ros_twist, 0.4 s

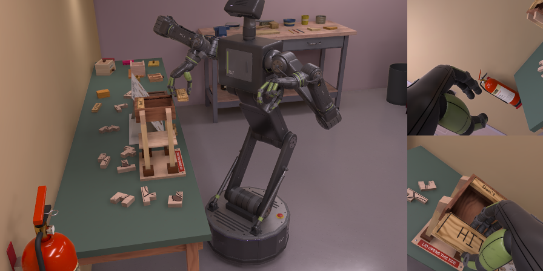R 465 -24 352, 6 9 -99, 84 -54 0, 41, tips 15 17 124, 21 74 125, 4 73 125, -12 72 122, -28 70 109. L 412 390 387, 68 0 -73, -61 55 -57, 33, tips 15 -23 124, 24 -71 125, 6 -71 125, -10 -40 66, -21 -39 59. Base. Camera 1568 1189 952, -64 -63 -44, -69 72 -3

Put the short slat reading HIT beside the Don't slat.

right_twist: {linear: {x: 0.010, y: -0.006, z: -0.024}, angular: {x: 0.00, y: 0.00, z: 0.00}}
right_gripper: {position: 0.027}
right_thumb: {thumb_x: 0.005, thumb_y: 0.002, thumb_z: 0.001}
right_index: {index_x: 0.000, index_y: 0.000, index_z: 0.000}
right_middle: {middle_x: 0.000, middle_y: 0.000, middle_z: 0.000}
right_ring: {ring_x: -0.001, ring_y: -0.003, ring_z: 0.001}
right_little: {little_x: 0.000, little_y: 0.000, little_z: 0.000}
left_twist: {linear: {x: 0.000, y: -0.002, z: 0.001}, angular: {x: 0.00, y: 0.00, z: 0.00}}
left_gripper: {position: 0.033}
left_thumb: {thumb_x: 0.000, thumb_y: 0.000, thumb_z: 0.000}
left_index: {index_x: 0.000, index_y: 0.000, index_z: 0.000}
left_middle: {middle_x: 0.000, middle_y: 0.000, middle_z: 0.000}
left_ring: {ring_x: 0.000, ring_y: 0.000, ring_z: 0.000}
left_little: {little_x: 0.000, little_y: 0.000, little_z: 0.000}
cmd_vel: {linear: {x: 0.000, y: 0.000}, angular: {z: 0.000}}
